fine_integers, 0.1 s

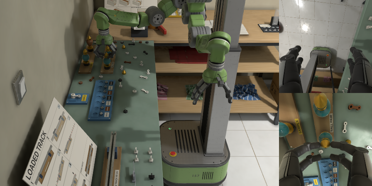R 550 -24 95, -1 0 -100, -100 8 1, 22, tips 18 -18 130, 18 19 131, -18 18 130, -18 -19 130. L 54 566 209, 0 0 -100, 100 7 0, 126, tips 18 74 147, 18 -74 147, -18 -74 147, -18 74 147. Base. Camera 348 1728 1016, 0 -83 -56, -100 0 -1
55031,-2354,9471,21241,-22994,-90,2159,1796,-1848,13039,1842,1910,13054,-1842,1826,13050,-1842,-1877,13021,5409,56559,20941,21451,22927,18,12610,1842,7400,14657,1842,-7408,14654,-1842,-7408,14654,-1842,7408,14654,0,0,0

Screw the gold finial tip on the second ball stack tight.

55036,-2364,9459,21229,-23006,-91,1777,1796,-2048,13039,1842,1410,13053,-1842,1326,13050,-1842,-1377,13021,5412,56547,20943,21453,22929,8,12610,1842,7401,14657,1842,-7409,14653,-1842,-7408,14653,-1842,7409,14653,0,12,-2
